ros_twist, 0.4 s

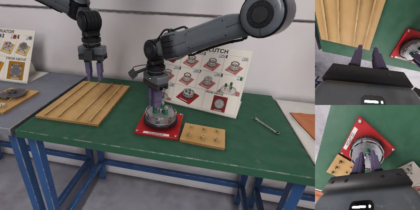R 163 -36 101, 0 -1 -100, 68 73 0, 21. L 181 212 177, 0 0 -100, 8 -100 0, 32. Base. Camera -579 -187 488, 87 17 -46, 20 -98 3

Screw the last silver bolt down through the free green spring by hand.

right_twist: {linear: {x: 0.001, y: 0.001, z: 0.000}, angular: {x: 0.00, y: -0.01, z: 2.21}}
right_gripper: {position: 0.021}
left_twist: {linear: {x: 0.000, y: 0.000, z: 0.000}, angular: {x: 0.00, y: 0.00, z: 0.00}}
left_gripper: {position: 0.032}
cmd_vel: {linear: {x: 0.000, y: 0.000}, angular: {z: 0.000}}
